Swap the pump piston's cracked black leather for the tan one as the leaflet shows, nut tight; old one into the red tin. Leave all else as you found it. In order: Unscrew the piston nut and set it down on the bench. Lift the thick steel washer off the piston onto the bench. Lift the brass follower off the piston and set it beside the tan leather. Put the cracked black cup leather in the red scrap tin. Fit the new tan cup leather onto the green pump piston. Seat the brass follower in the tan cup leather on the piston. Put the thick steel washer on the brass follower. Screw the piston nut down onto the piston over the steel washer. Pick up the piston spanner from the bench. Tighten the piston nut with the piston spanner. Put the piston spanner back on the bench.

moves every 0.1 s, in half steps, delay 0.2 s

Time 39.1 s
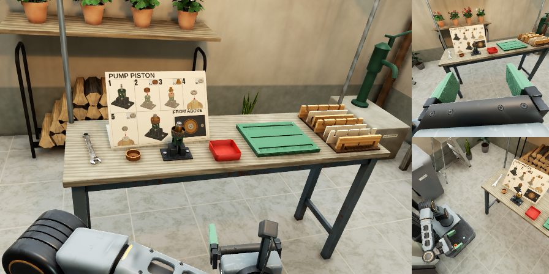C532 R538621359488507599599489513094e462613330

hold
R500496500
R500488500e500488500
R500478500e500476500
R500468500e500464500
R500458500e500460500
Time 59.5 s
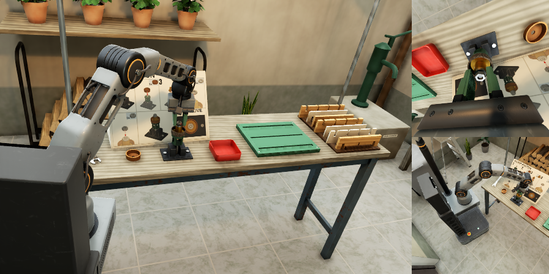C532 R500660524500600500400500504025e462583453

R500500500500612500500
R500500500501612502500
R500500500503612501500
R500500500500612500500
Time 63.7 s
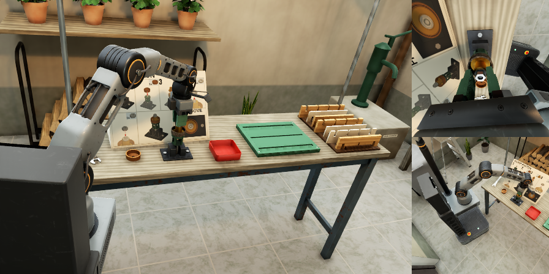C532 R500660524500600500535500406025e462583453

R500500500500612500500
R500500500500614500500
R500500500500614500500
R498500501500612500500
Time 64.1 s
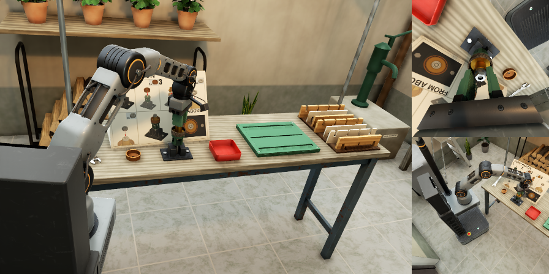C532 R500660524500600500446500416025e462583453

R498500501500612500500
R500500500500612500500
R502500499500612500500
R500500500500612500500
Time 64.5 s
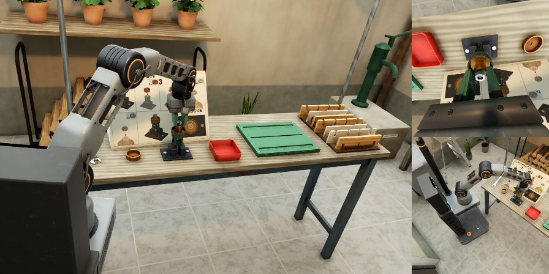C532 R500660524500600500401500483025e461583453

R500500500500612500500
R500500500500612500500
R500500500500612500500
R500500500500614500500
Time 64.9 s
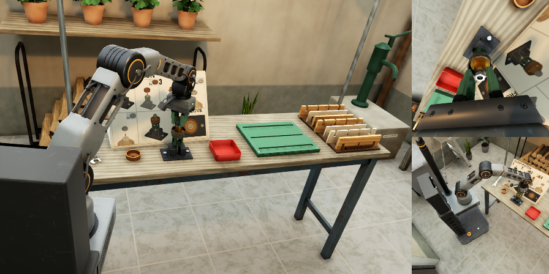C532 R500660524500600500420501561025e462584453

R500500500501614502500
R500500500501606502486
R500500500500572500500
R500500500500534500500
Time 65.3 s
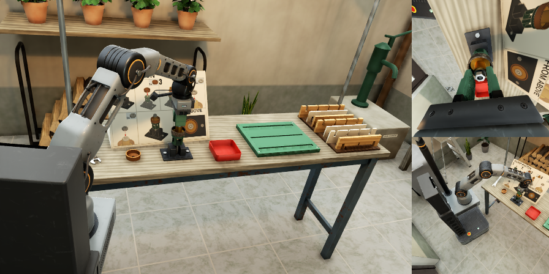C532 R500660524500600500491500600025e462584453

R500500500500512500500
R500500500500498500500
R500500500500454500500
R500500500500410500500
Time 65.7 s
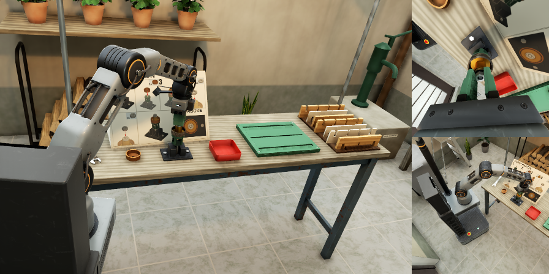C532 R500660524499600500516500599017e462584453

R500500500500390500493
R500500500500386500500
R500500500500386500500
R500500500500386500500
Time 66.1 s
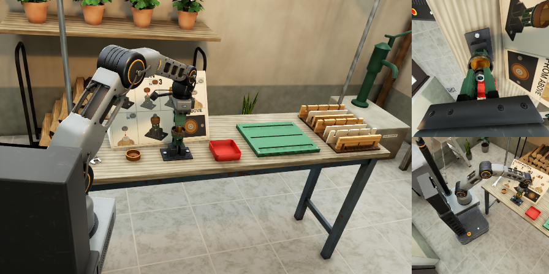C532 R500660524500600500463500593016e462584453

R500500500500386500500
R500500500500386500500
R500500500500386500500
R500500500500386500500
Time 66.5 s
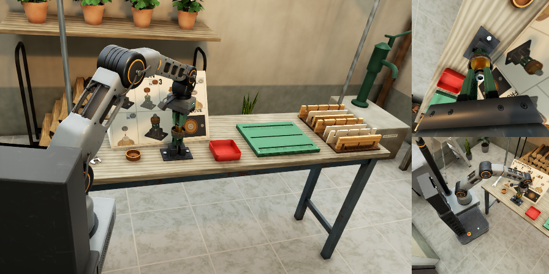C532 R500660524500600500403500525016e462584453

R500500500500386500500
R500500500500386500500
R500500500500386500500
R500500500500386500500
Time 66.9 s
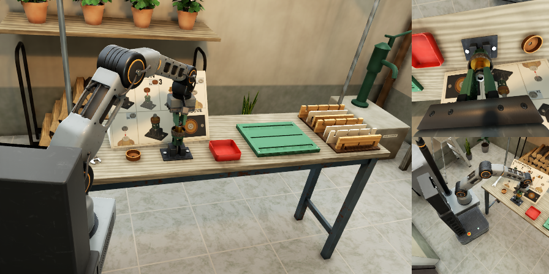C532 R500660524500600500417500445016e462584453

R500500500500386500500
R500500500500386500500
R500500500500386500500
R500500500500386500500
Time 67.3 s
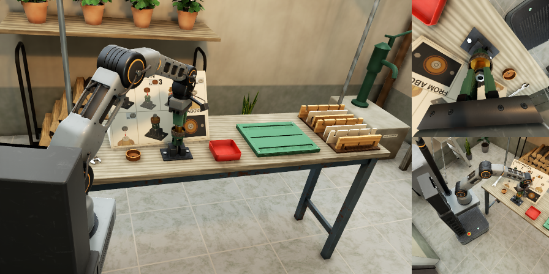C532 R500660524500600500475500403016e462583453

R500500500500386500500
R500500500500394500510
R500500500500432500509
hold
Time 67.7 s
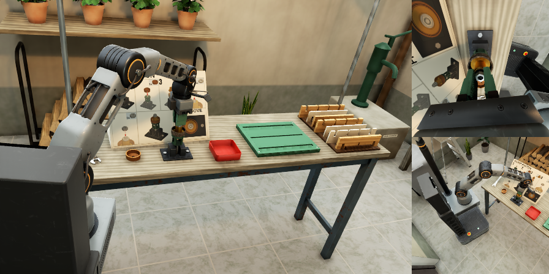C532 R500660524500600500563500422016e462583453

R500500500500496500500
hold
hold
hold
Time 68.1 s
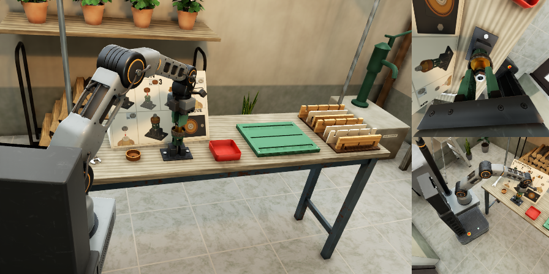C532 R500660524500600500577500437025e462583453

hold
R500500500500546500500
R500500500500592500500
R500500500500612500500
R500500500500612500500
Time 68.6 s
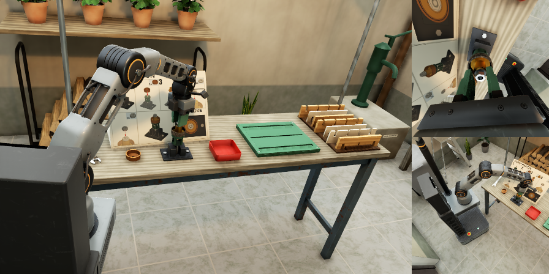C532 R500660524500600500562500421025e462583453

R500500500500612500500
R500500500500612500500
R500500500500612500500
R500500500500612500500
